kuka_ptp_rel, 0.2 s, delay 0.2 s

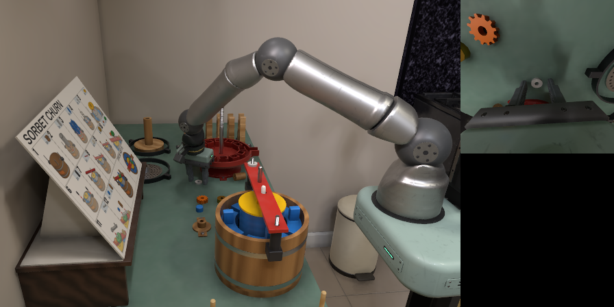R joints 26 61 -17 77 4 43 82, 519 -410 15, -10 -18 -98, 87 -50 0, 42. Torso joints 533. Base. Camera 596 734 632, -14 -90 -41, -99 14 3

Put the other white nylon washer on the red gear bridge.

PTP_REL {A1 -0.01, A2 -0.05, A3 0.00, A4 0.09, A5 0.01, A6 -0.06, A7 -0.01}
GRIP(2.5)
